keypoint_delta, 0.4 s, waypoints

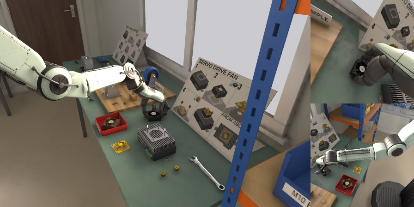R -5 569 878, 0 100 0, 99 0 17, 55, tips 19 17 149, 31 91 150, 8 91 150, -13 49 73. Camera 592, 0 50 86, 100 0 0

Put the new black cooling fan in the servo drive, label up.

R500481500515500503486500498t501519497i499489498m499490497r500502496
